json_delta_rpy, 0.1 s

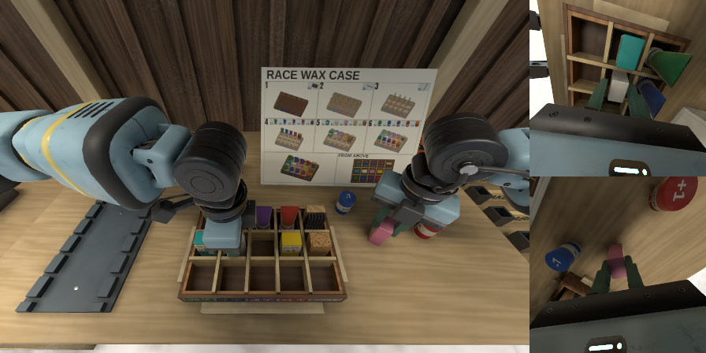R 412 -257 58, 0 -1 -100, -58 -81 1, 25. L 378 59 65, 0 0 -100, 100 0 0, 36. Base. Head 0 47. Camera 215 0 423, 68 0 -73, 0 -100 0

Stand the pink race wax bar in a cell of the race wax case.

{"right": {"position": {"x": 0.0, "y": 0.0, "z": 7.0}, "grip": 0.20}, "left": {"position": {"x": 0.5, "y": 0.5, "z": 11.4}}}
